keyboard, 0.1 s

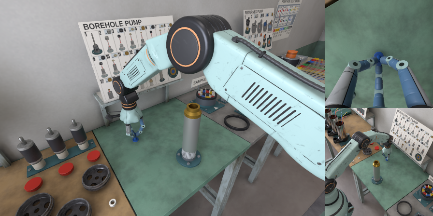R -143 494 543, 0 100 0, 26 0 96, 7, tips 0 -11 146, 10 6 146, -11 6 146. Base. Camera 1336, -2 55 84, 100 3 0

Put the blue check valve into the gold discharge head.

> r10 x7
